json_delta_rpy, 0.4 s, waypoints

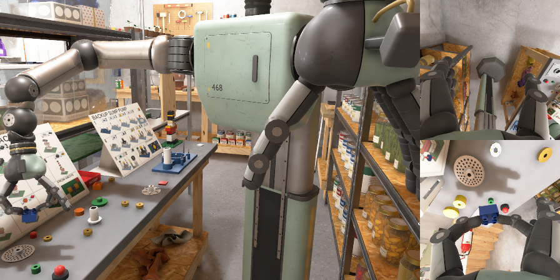R 523 -330 124, 12 33 -94, -92 39 2, 25, tips 0 -23 129, 23 86 141, 0 20 131, -23 85 142. L 464 386 398, 0 -1 -100, 54 -84 0, 126, tips 0 76 145, 23 -74 147, 0 -74 147, -23 -74 147. Base. Camera 736 483 502, -71 -66 -25, -69 73 1

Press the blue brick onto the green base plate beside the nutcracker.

{"right": {"position": {"x": -21.6, "y": -24.0, "z": 38.4}, "rotation": {"roll": -0.3, "pitch": -1.1, "yaw": -21.3}, "grip": 0.09, "thumb": {"thumb_x": 0.0, "thumb_y": 8.1, "thumb_z": -3.9}, "index": {"index_x": 0.0, "index_y": -6.9, "index_z": 3.0}, "middle": {"middle_x": 0.0, "middle_y": -13.0, "middle_z": -6.9}, "ring": {"ring_x": 0.0, "ring_y": -5.0, "ring_z": 2.0}}, "left": {"position": {"x": 0.4, "y": 1.1, "z": -0.5}, "rotation": {"roll": 0.2, "pitch": -0.2, "yaw": -0.7}}, "base": {"forward": -0.3, "left": -0.1, "turn_left": 0.0}}
